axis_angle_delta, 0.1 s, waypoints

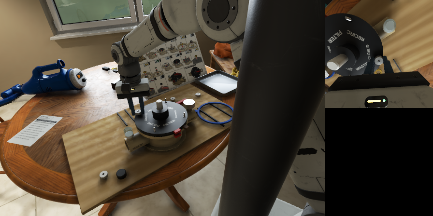R 182 575 126, -1 0 -100, -62 78 0, 24. Base. Camera -214 145 529, 64 51 -57, 56 -82 -10

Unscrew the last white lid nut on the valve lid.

rotation: 0.04 0.00 1.00 24.5; gripper: 3.9
base: 0.0 0.0 0.0
